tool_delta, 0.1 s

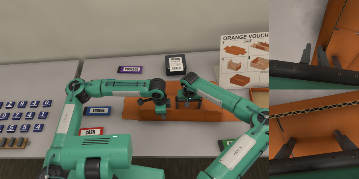R 147 1056 738, 0 100 2, -100 0 8, 104. L 11 992 652, 9 100 -2, 7 1 100, 18. Base. Camera 1070, -10 76 64, 99 14 0

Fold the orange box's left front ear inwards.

R504501518499502499499 L498506501500500500492 B500500500
